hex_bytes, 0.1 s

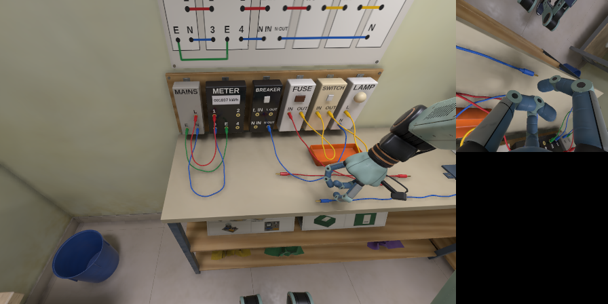R 319 476 299, -35 94 -3, -93 -35 -7, 28, tips 0 27 103, 16 9 132, -17 10 132. Base. Camera 535, 0 72 70, 100 0 0

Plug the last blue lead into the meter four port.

800800800800800800CC78007FC812800800800800800800800800800
